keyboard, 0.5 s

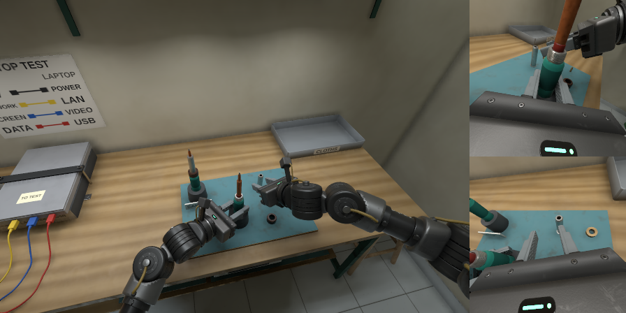R 88 564 456, -40 58 71, 87 0 49, 42. L 19 583 387, 73 19 66, 67 0 -74, 29. Camera 665, 0 70 72, 100 0 0

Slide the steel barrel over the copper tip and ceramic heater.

R> d11 f20 w27 e3 z3 L> x29
